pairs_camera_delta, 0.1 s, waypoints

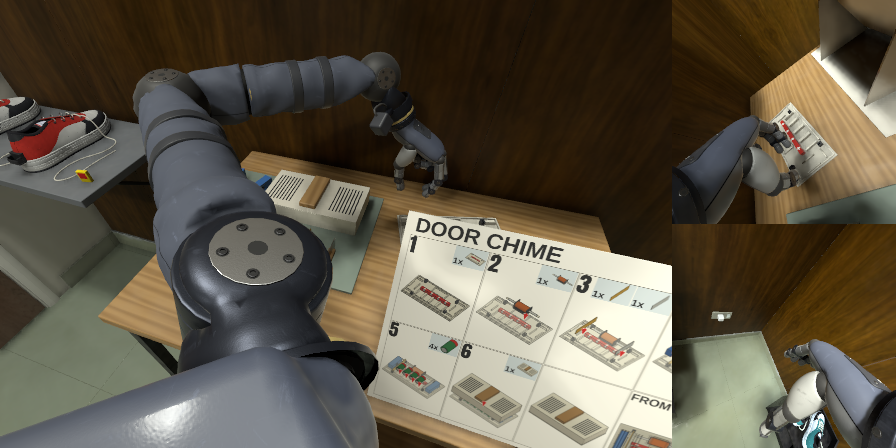R 623 207 88, 0 71 71, 93 -25 26, 96, tips 15 -12 123, 21 106 124, 4 106 125, -13 107 122, -28 104 102. L 156 -74 643, -6 69 72, -98 -17 8, 34, tips 15 -22 125, 24 -72 125, 6 -71 125, -10 -40 66, -22 -40 59. Head 69 45. Camera 1331, 0 -71 -71

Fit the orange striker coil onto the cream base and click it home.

R: position x=+0 y=+0 z=+0 | L: position x=-76 y=+5 z=+13 rotation rx=+0.4 ry=+14.3 rz=+18.1 grip=-1 thumb thumb_x=+0 thumb_y=+0 thumb_z=+0 index index_x=+0 index_y=+0 index_z=+0 middle middle_x=+0 middle_y=+0 middle_z=+0 ring ring_x=+0 ring_y=+0 ring_z=+0 little little_x=+1 little_y=+1 little_z=+1 | head pan=-0.1 tilt=+0.0
